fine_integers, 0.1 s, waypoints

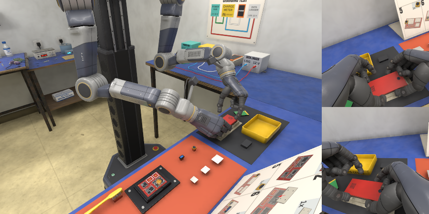R 482 80 829, -1 76 -64, 100 2 0, 29, tips 15 17 124, 15 77 125, 6 44 75, -10 40 66, -22 39 59. L 478 124 863, 2 -37 -93, -100 -3 -1, 35, tips 15 -12 124, 15 -81 125, 6 -44 74, -10 -40 66, -21 -39 60. Base. Camera 764 -443 1248, -66 55 -51, 65 76 -3
48218,8000,82947,-16870,-17152,-7843,2854,1530,1657,12438,1533,7664,12511,613,4357,7471,-971,4005,6649,-2156,3914,5916,47832,12412,86254,20445,-19988,4080,3519,1516,-1228,12435,1520,-8106,12545,613,-4388,7442,-965,-3976,6616,-2101,-3934,5958,0,0,0

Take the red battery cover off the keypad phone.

48192,7958,82947,-16884,-17143,-7845,2610,1430,1657,12438,1533,7264,12511,613,4355,7385,-1055,3998,6627,-2102,3845,5999,48110,11582,85102,20344,-19872,3931,3483,1520,-1205,12434,1549,-8214,12519,615,-4384,7435,-968,-3968,6613,-2117,-3927,5971,25,36,-1
